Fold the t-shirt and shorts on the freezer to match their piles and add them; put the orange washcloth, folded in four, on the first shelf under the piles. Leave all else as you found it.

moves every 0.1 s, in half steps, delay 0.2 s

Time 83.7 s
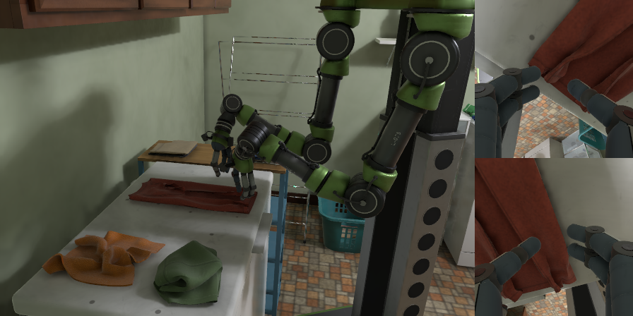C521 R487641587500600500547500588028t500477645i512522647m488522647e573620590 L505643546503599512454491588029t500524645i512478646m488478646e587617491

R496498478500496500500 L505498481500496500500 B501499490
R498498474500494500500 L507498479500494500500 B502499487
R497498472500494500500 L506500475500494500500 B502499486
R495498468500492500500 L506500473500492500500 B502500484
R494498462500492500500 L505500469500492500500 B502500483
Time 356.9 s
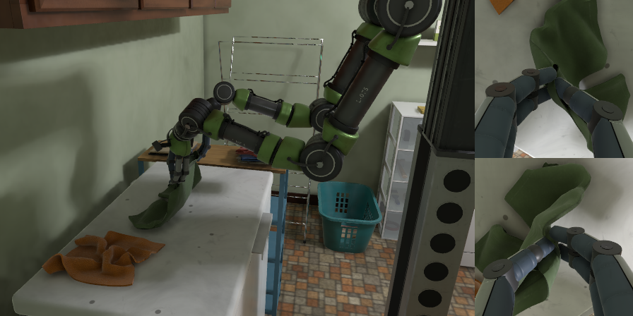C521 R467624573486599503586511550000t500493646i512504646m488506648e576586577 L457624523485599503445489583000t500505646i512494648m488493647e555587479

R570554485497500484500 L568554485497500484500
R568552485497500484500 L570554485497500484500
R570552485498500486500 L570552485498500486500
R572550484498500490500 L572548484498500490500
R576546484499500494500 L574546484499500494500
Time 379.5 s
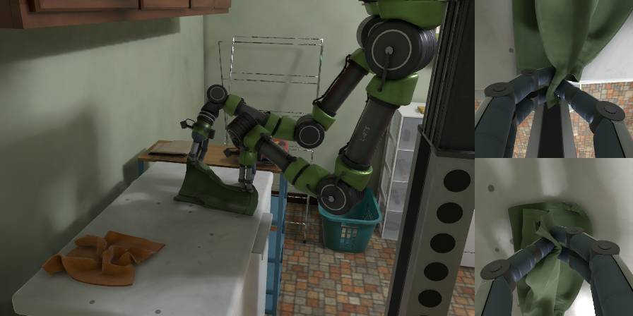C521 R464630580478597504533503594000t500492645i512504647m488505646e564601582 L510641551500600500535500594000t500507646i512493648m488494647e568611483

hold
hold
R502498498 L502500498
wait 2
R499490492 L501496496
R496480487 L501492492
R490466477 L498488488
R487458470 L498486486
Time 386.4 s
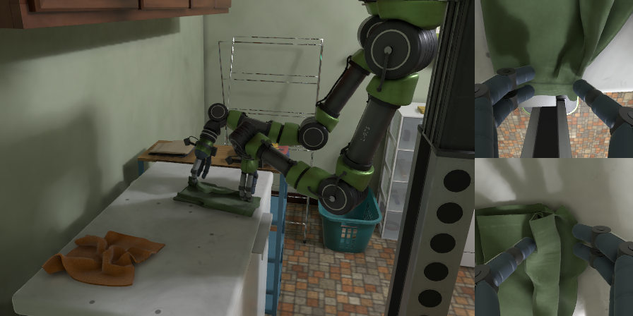C521 R465648588478597506533502594040t500471646i512528647m488528647e568603584 L512649556500600500534500594041t500530645i512472647m488472646e569611483

R512496537 L510496535
R514496536 L510498535500502502500
R514498538 L508500535
R514498536 L510500535
R514496536 L507496533
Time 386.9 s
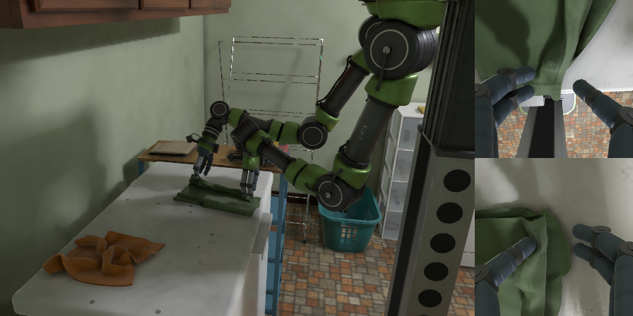C521 R467647595478597504533503594040t500471646i512528647m488528647e569604587 L513649563500600500534500594041t500530645i512472647m488472646e567610487

R514492534 L509494533
R512488535 L507488531502500500500
R512484535 L509484529
R511484529 L508484523
R509486521 L507486519
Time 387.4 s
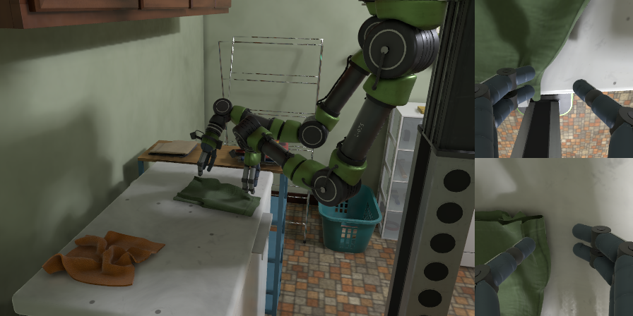C521 R470646604478597504533503594040t500471646i512528647m488528647e569603590 L515647571500600500535500594041t500530645i512472647m488472646e566609491

hold
R503494504
hold
hold
hold
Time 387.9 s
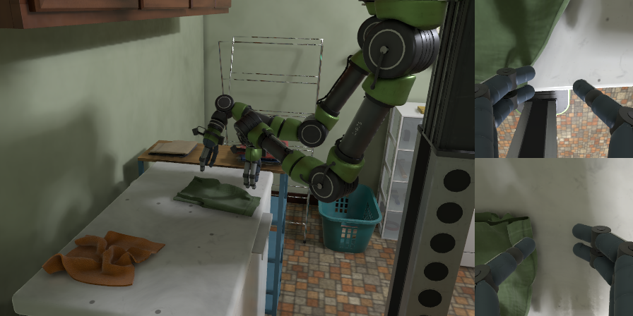C521 R471644607478597504533503594040t500471646i512528647m488528647e569603591 L515646574500600500535500594041t500530645i512472647m488472646e565608493

hold
R508482497501500504500 L501488494500494500500t500497500i500503500m500503500
R514462498501502506500 L502474489500486500500t500496499
R522436498502506512500 L503456483500476500500t500497500
R528418497500508514500 L504446477500468500500t500495499i500504499m500504499
R530424495500510514500 L501452471500464500500t500500501i500501500m500500501
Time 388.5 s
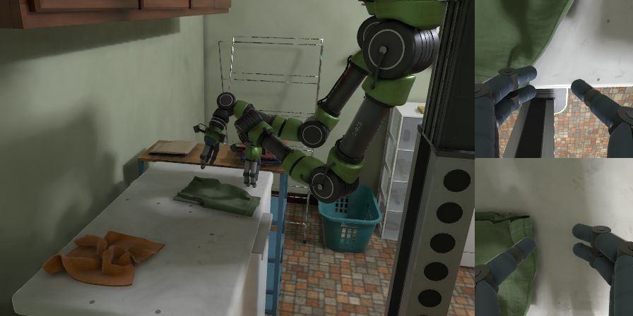C521 R472639607475597505534504594040t500471646i512528647m488528647e572604590 L515642572500600500528500596035t500527645i512474646m488474646e566608492

R525440492498512512500 L496468464500462500500i500499500
R522458488498512511500 L493484459500462500500m500499501
R518466487498512511500 L491490457500460500500t500501500i500499500
R518468487498512511500 L491492457500460500500
R520468487498512511500 L493492459498462500500
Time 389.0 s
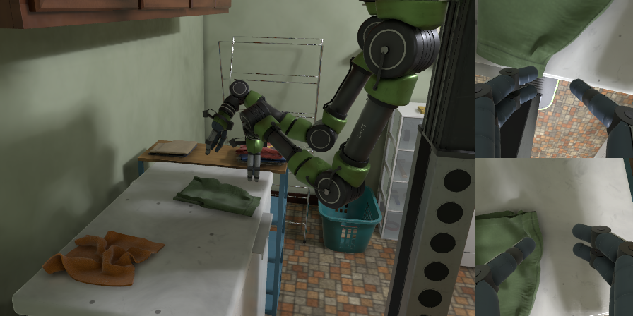C521 R478626606466594507541508591040t500471646i512528647m488528647e578607588 L514636565500600500500500600035t500526646i512475646m488474647e569610487

R520466487498512511500 L493494459498462500500
R520466487498512511500 L493494459500462500500
R516472489497510509500 L494494464500468500500
R513478492 L496494472500476500500
R507486495498504502500 L497496484500486502500
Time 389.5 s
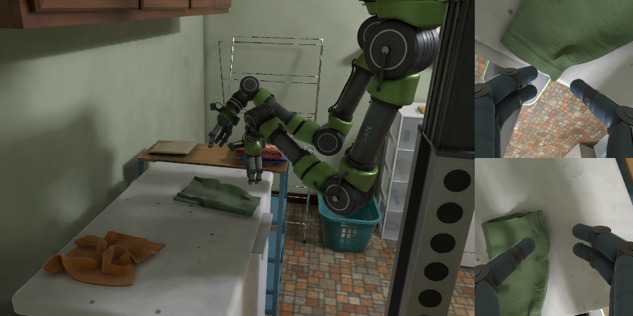C521 R482619603459591508549514586040t500471646i512528647m488528647e584610586 L513634556500600500470500595035t500527646i512475646m488474647e573612482

R504494497500502502500
hold
hold
hold
hold
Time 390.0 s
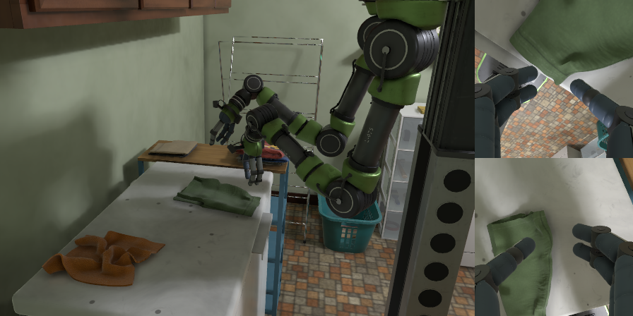C521 R482618603458591509550515586040t500471646i512528647m488528647e585610585 L512634555500600500466500594035t500527646i512475646m488474647e574612481

L501498496
L501498494 B500498500
L501500492 B500497500
L501500492 B500496500
L501500492 B500496500
L500498488 B500495500
L500498486 B501495500
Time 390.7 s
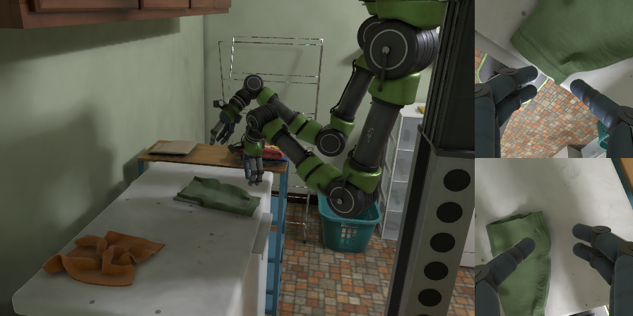C521 R482618605458591509550514586040t500471646i512528647m488528647e586610587 L512634555500600500466500594035t500527646i512475646m488474647e575612481

L499498484 B501494500
L497498482 B501493500
L497500482 B500492500
L499500480 B500491500
L500500478 B500490500
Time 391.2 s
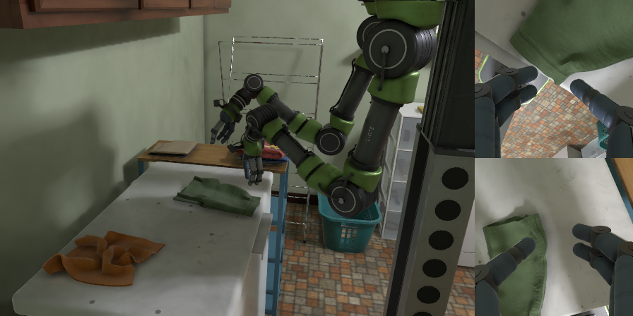C521 R483618608459591509550514586040t500471646i512528647m488528647e586610590 L512634555500600500466500594035t500527646i512475646m488474647e576613483

L500498476 B501490501
L498498474 B501490501
L496498472 B501489500
L495500470 B500488500
L497500470 B500487500
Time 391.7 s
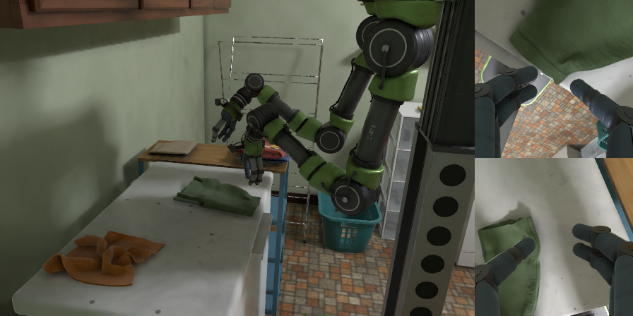C521 R483618613458591509550514586040t500471646i512528647m488528647e587610595 L512634555500600500466499594035t500527646i512475646m488474647e578613486

L499498470 B501486500
L497498468 B501486500
L495498468 B501486500
L494500464 B501485500
L496500462 B501485500
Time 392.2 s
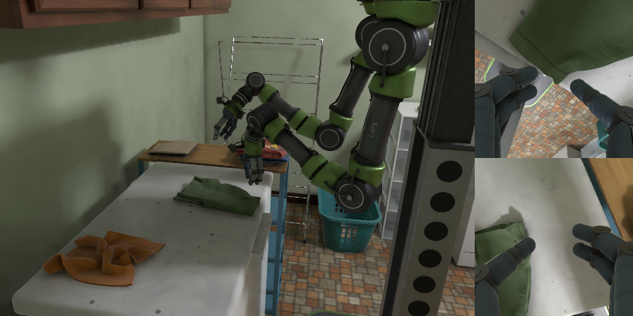C521 R485618620458591509550515586040t500471646i512528647m488528647e588610602 L512634555500600500466500594035t500527646i512475646m488474647e582613490

L496500462 B501484501
L496498462 B501484501
L496498460 B501483500
L496500460 B500483500
L496500460 B500483500
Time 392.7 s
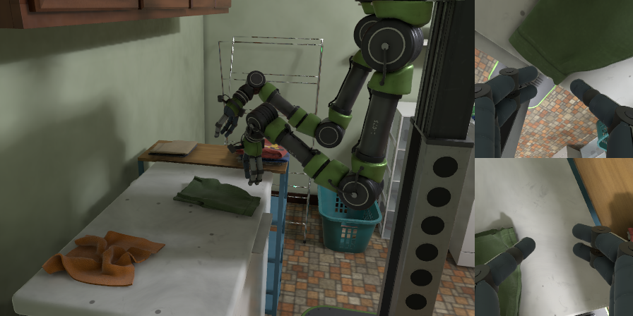C521 R486618628458591509549514586040t500471646i512528647m488528647e589610610 L512634555500600500466499594035t500527646i512475646m488474647e585614496

L496498460 B501483501
L495498458 B501482500
L493500457 B501482500
L495500458 B501482500
L495498458 B501482501
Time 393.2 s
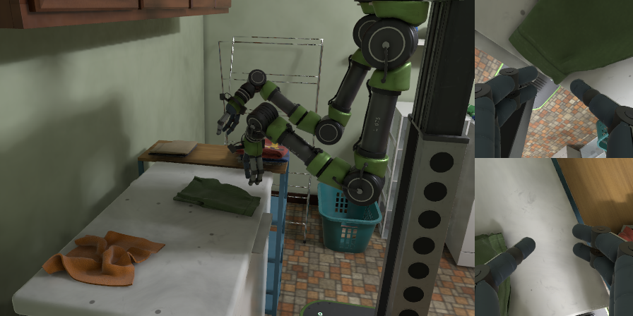C521 R487618637458591509549514586040t500471646i512528647m488528647e591610619 L512634555500600501466499594035t500527646i512475646m488474647e589614503

L495498456 B501481500
L495498456 B501482500
L495500456 B501482500
L495500458 B501482501
L495500456 B501481500
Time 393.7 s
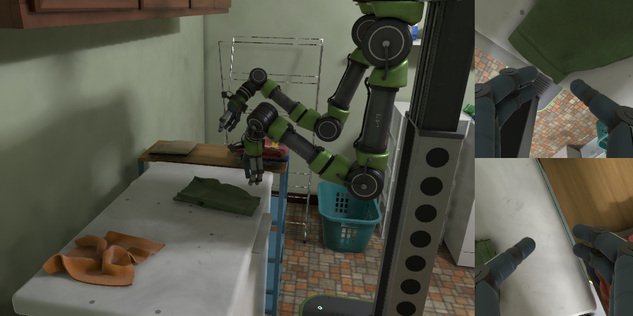C521 R489618647458591509549514586040t500471646i512528647m488528647e592610629 L512634555500600500466499594035t500527646i512475646m488474647e593614511

L495498458 B501482500
L495498458 B501482500
L495498458 B501482501
L495500458 B501482501
L495500458 B501483500
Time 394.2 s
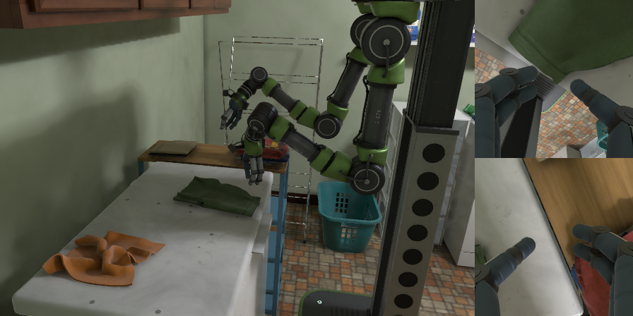C521 R490618655458591509549514586040t500471646i512528647m488528647e593610638 L512634555500600500465499594035t500527646i512475646m488474647e596614520

L494498461 B501483500
L494498461 B501483500
L496498462 B501483500
L496500462 B501484500
L496500462 B501485501
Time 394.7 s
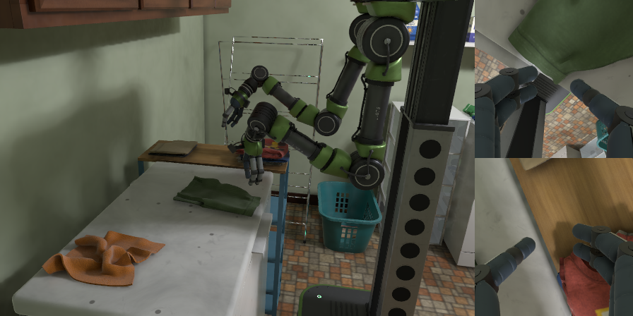C521 R491618665458591509549514586040t500471646i512528647m488528647e595610647 L512634555499600500465499594035t500527646i512475646m488474647e597614529

L496500464 B501485501
L496498464 B501485500
L497498466 B500486500
L497498468 B500486500
L497500468 B501487500
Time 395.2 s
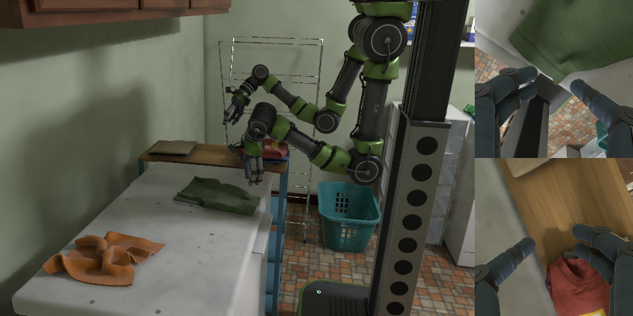C521 R492618671458591508549514586040t500471646i512528647m488528647e596610654 L512634555500600500465499594035t500527646i512475646m488474647e598614537

L497500470 B501487500
L497500472498500498500 B501488500
L497500472 B500489500
L498498474 B501490500
L498498476500500500500 B500490500
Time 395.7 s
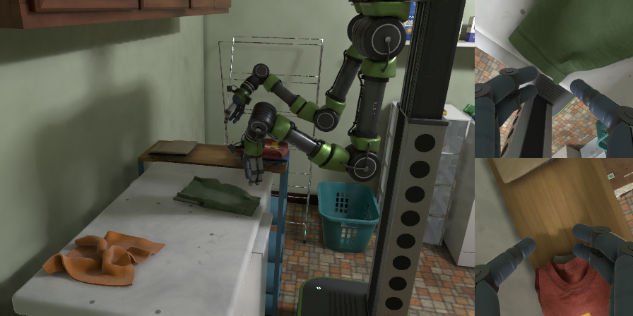C521 R493618678458591508549514586040t500471646i512528647m488528647e597610661 L512634555500600500465500594035t500527646i512475646m488474647e597614543

L498498478 B501491501
L499500480 B500492501
L499500482 B501492500
L499500482 B500493500
L500498486 B500494500
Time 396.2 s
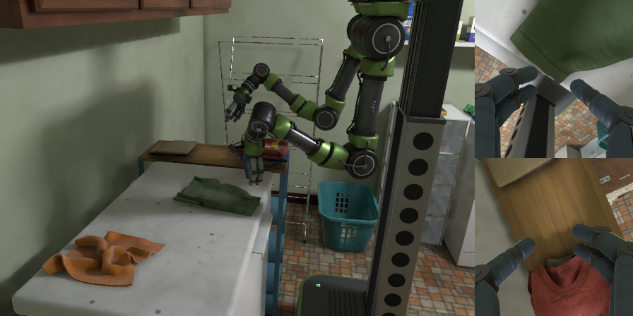C521 R494618682458591508549514586040t500471646i512528647m488528647e598610665 L513634555500600500465500594035t500527646i512475646m488474647e597614547

L500498486 B500495500
L500498488 B501495500
L500498490 B500496500
L499500494 B500497500
L501500494 B500498500
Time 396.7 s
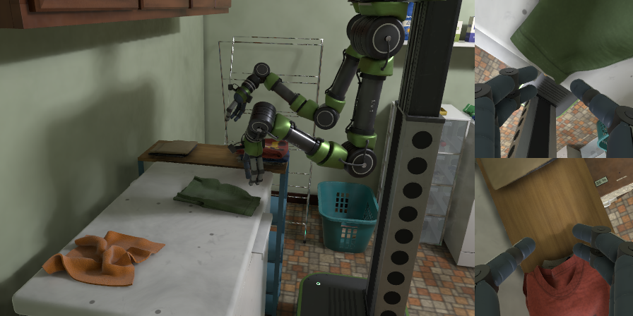C521 R494618685458591508549514586040t500471646i512528647m488528647e598610668 L512634555500600500465500594035t500527646i512475646m488474647e596614550

hold
hold
hold
hold
L502498500
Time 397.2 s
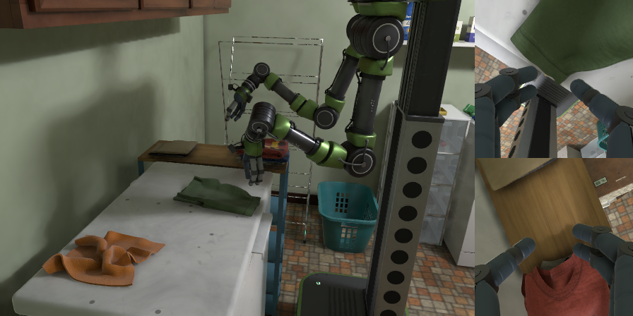C521 R494618685458591508549514586040t500471646i512528647m488528647e598610669 L512634554500600500465500594035t500527646i512475646m488474647e596614550

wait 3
L504502497500494502500
L504504497503486504500
L505510495503474506500
L507512493505466505500
L509516491505462507500
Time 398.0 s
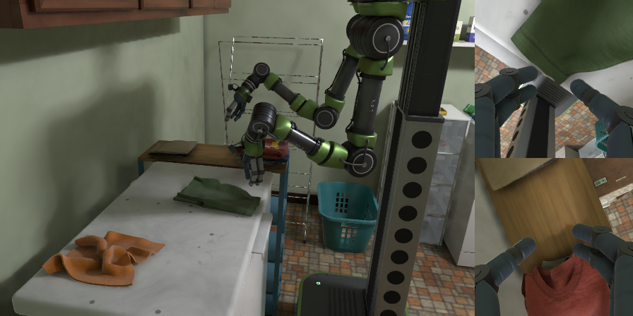C521 R494618685458591508549514586040t500471646i512528647m488528647e598610668 L513635554499600500461499592035t500527646i512475646m488474647e599614551

L509516491505462507500
L509516492504462510500
L509516492504460510500
L509516492504460510500
L509516491505460507500
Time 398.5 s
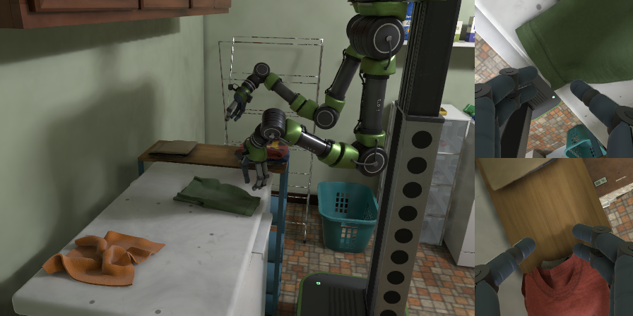C521 R494618685458591508549514586040t500471646i512528647m488528647e598610668 L514638552493600503434493575035t500527646i512475646m488474647e610613553

L507516491505462507500
L507518491505462507500
L507524493503468508500
L505534495503476506500
L504548497501486504500
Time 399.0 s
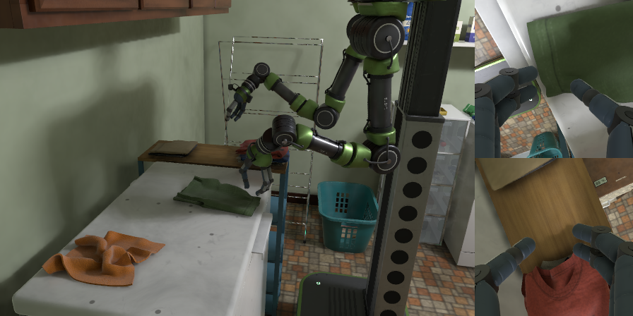C521 R494618685458591508549514586040t500471646i512528647m488528647e598610669 L515642551487599504417487555035t500527646i512475646m488474647e620612555

L500558498
L500554498
L500542498
L500524498
hold
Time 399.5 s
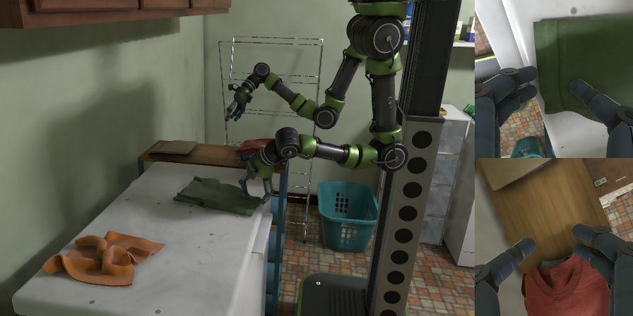C521 R494618685458591508549514586040t500471646i512528647m488528647e598610669 L515653550485599503413485547035t500527646i512475646m488474647e623611555

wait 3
L502500500
hold
L502502500
hold
L502502500
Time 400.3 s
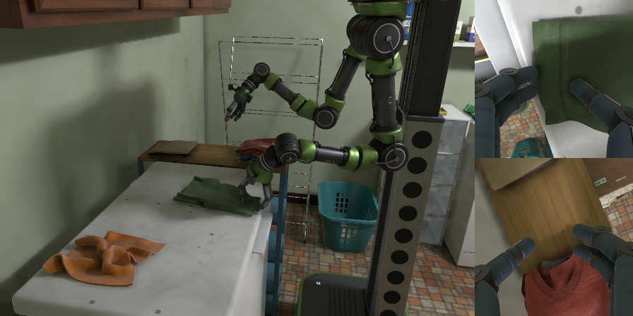C521 R494618685458591508549514586040t500471646i512528647m488528647e598610669 L515655550484599503413485548035t500527646i512475646m488474647e623611555

hold
L502502500
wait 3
L500502500500500498500
L500502500499500496500m500500499
L500502500499500494500
L500502500499500494500
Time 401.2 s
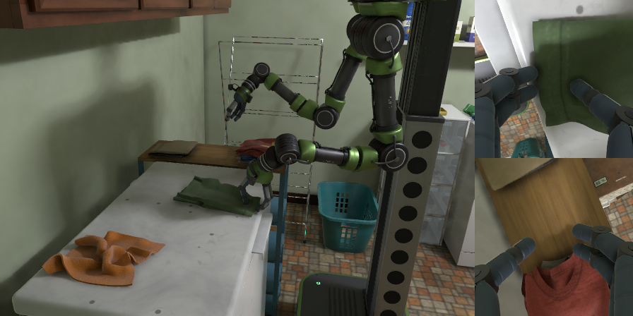C521 R495618685458591508549514586040t500471646i512528647m488528647e598610669 L515656550485599503413486548035t500527646i512475646m488475647e623611555

Lm500499500
hold
hold
L500500500500500498500t500495500i500504500m500503501
L498500500499500496500
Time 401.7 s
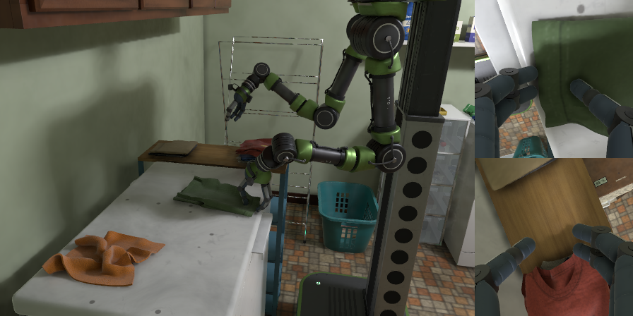C521 R494618685458591508549514586040t500471646i512528647m488528647e598610669 L515656550488599502413489548035t500527646i512475646m488475646e621611555

L496500501499500494500t500495500i500504500m500504500
L496502501499500494500t500495500i500504500m500505500
L496500503499500494500t500495500i500504500m500505500
L496500503499500494500t500495500i500504500m500505500
L496502503499500494500t500494500i500504500m500505500
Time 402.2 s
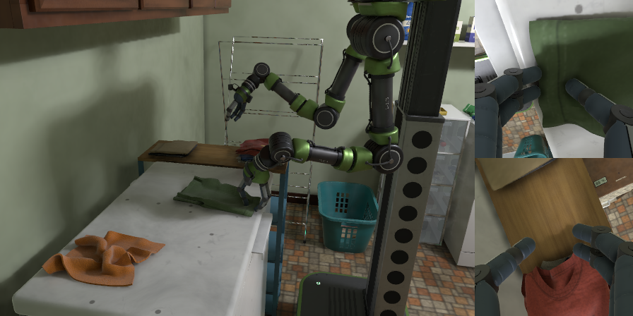C521 R494618685458591508549514586040t500471646i512528647m488528647e598610669 L513656550492600502412492548022t500520646i512480646m488481647e618612554

L496502501t500494500i500505500m500505500
L496502503t500494500m500505500
L496502503t500499500i500505500m500506500
L496502503i500506500m500506500
L496502501m500507499
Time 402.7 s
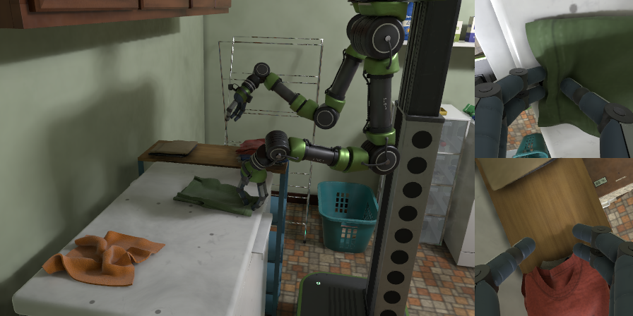C521 R495618685458591508549514586040t500471646i512528647m488528647e598610669 L512656551494600501412494548014t500515646i512483647m488485647e616612553

L494502501i500507499m500508499
L494502503i500508499m500508499
Li500507499m500508499
L498500500i500507499m500509498
L500502500i500507499m500504498
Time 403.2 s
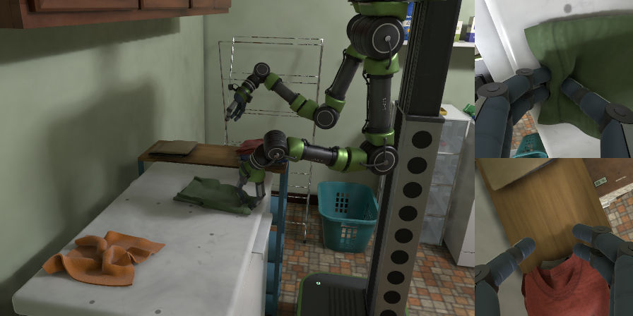C521 R495618685458591508549514586040t500471646i512528647m488528647e598610669 L511656552495600501412495548010t500517646i512490647m488489648e615613553

Lt500498499i500507499
L502502500i500506499
Lt500495498i500503498m500506498
Lt500488496i500508496m500511496
Lt500481492i500513493m500516493
Lt500480491i500514493m500517492
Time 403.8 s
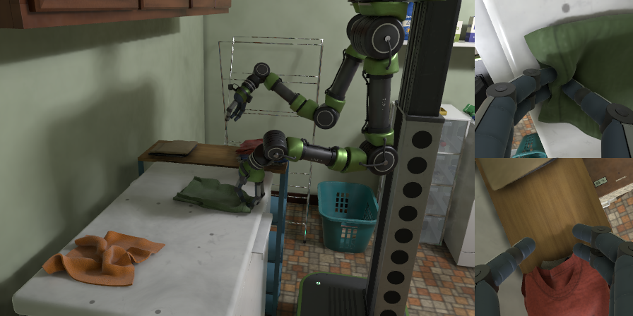C521 R495618685458591508549514586040t500471646i512528647m488528647e598610669 L511656552495600502412495548006t500516645i512495647m488491647e614613553

hold
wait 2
L500488500
L498476500
L492458503498498502500
L488446504
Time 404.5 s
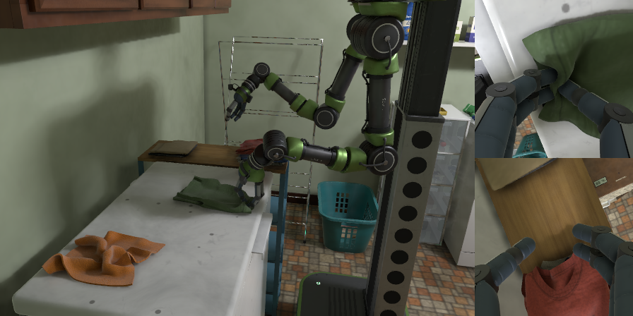C521 R495618685458591508549514586040t500471646i512528647m488528647e598610669 L511655552495600502412495548000t500513644i512496646m488495646e614613553

L483438507501498504500
L477436510
L472438513501500504500
L470442513
L464446516
